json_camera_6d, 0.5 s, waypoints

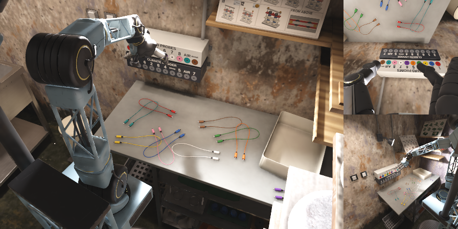R -91 -264 1299, 25 22 94, -91 -29 31, 97, tips 0 -66 176, 30 124 158, 0 54 178, -30 124 158. Base. Camera 1239, -2 -70 -72
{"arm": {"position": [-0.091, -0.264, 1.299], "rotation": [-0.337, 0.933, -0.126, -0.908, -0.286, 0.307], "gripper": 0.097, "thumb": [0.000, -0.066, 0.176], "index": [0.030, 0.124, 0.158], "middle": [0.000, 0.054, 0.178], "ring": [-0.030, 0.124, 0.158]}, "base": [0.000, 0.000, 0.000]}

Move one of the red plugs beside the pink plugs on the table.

{"arm": {"position": [-0.134, -0.293, 1.349], "rotation": [-0.274, 0.961, 0.026, -0.921, -0.270, 0.282], "gripper": 0.061, "thumb": [0.000, -0.049, 0.175], "index": [0.030, 0.124, 0.158], "middle": [0.000, 0.032, 0.160], "ring": [-0.030, 0.124, 0.158]}, "base": [0.000, 0.000, 0.000]}
